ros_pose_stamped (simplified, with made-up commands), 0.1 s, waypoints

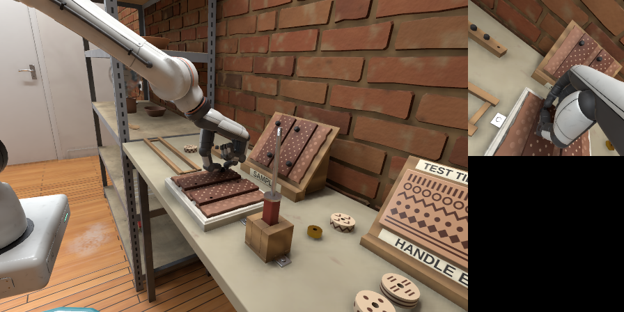R 604 6 42, 5 1 -100, 98 18 5, 0, tips 24 51 155, 26 81 157, 9 63 96, -14 59 86, -30 57 78. Base. Camera 362 -615 324, 38 86 -34, 92 -39 5
pose: {position: {x: 0.6042, y: 0.0056, z: 0.0416}, orientation: {x: 0.641, y: 0.767, z: 0.019, w: 0.015}}
gripper: {position: 0.0002}
thumb: {thumb_x: 0.0241, thumb_y: 0.0505, thumb_z: 0.1548}
index: {index_x: 0.0259, index_y: 0.0812, index_z: 0.1566}
middle: {middle_x: 0.0092, middle_y: 0.0628, middle_z: 0.0959}
ring: {ring_x: -0.0141, ring_y: 0.0590, ring_z: 0.0858}
little: {little_x: -0.0302, little_y: 0.0575, little_z: 0.0778}
base: {forward: 0.0000, left: 0.0000, turn_left: 0.000}

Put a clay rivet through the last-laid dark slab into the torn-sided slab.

pose: {position: {x: 0.6100, y: 0.0195, z: 0.0516}, orientation: {x: 0.641, y: 0.767, z: 0.018, w: 0.016}}
gripper: {position: 0.0048}
thumb: {thumb_x: 0.0241, thumb_y: 0.0469, thumb_z: 0.1548}
index: {index_x: 0.0249, index_y: 0.0857, index_z: 0.1566}
middle: {middle_x: 0.0092, middle_y: 0.0628, middle_z: 0.0975}
ring: {ring_x: -0.0142, ring_y: 0.0591, ring_z: 0.0873}
little: {little_x: -0.0299, little_y: 0.0570, little_z: 0.0788}
base: {forward: -0.0004, left: 0.0001, turn_left: 0.000}
